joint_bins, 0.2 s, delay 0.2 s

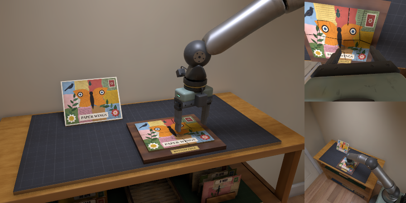R joints 1 38 -13 89 10 54 61, 605 -101 63, 0 0 -100, -98 -19 0, 90. Torso joints 471. Base. Camera 942 545 449, -28 -87 -40, -95 30 1

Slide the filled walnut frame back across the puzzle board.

142 118 144 145 116 119 63 209 128 128 128 128
